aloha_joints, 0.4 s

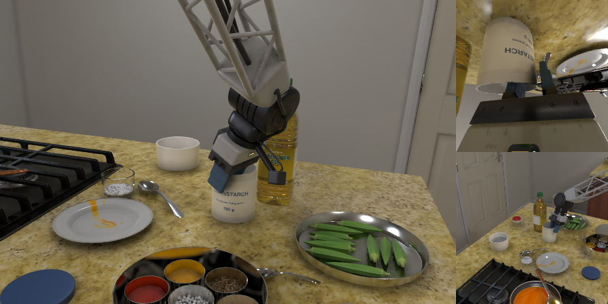R joints 4 16 18 91 32 51 87, 908 12 88, 15 40 -91, -93 36 0, 28. Camera 215 -189 376, 92 26 -30, 28 -96 4
[0.072, 0.288, 0.319, 1.593, 0.552, 0.890, 1.521, 0.30]

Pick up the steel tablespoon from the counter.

[0.072, 0.288, 0.320, 1.593, 0.552, 0.890, 1.521, 0.13]
